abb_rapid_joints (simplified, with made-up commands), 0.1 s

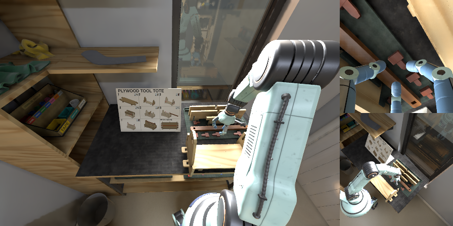R joints 40 28 111 10 38 -140, 352 -287 79, 1 4 -100, -4 100 4, 41, tips 0 -29 147, 24 14 146, -24 14 146. Torso joints 302. Base. Camera 46 180 696, 65 -25 -72, -37 -93 0
MoveAbsJ [39.7,28.0,110.8,10.0,38.1,-139.8], v10, fine, tool0;
g_MoveTo 40.6;
Set_thumb [0.0,-28.9,146.7];
Set_index [24.2,13.8,146.3];
Set_middle [-24.3,14.0,146.3];
Set_torso [302.2];
Set_base [0.0,0.0,0.0];

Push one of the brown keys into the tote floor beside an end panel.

MoveAbsJ [39.5,28.4,111.0,10.0,37.2,-139.7], v40, fine, tool0;
g_MoveTo 40.1;
Set_thumb [0.0,-29.4,146.4];
Set_index [24.4,13.8,146.2];
Set_middle [-24.2,14.0,146.4];
Set_base [-0.1,0.1,0.0];
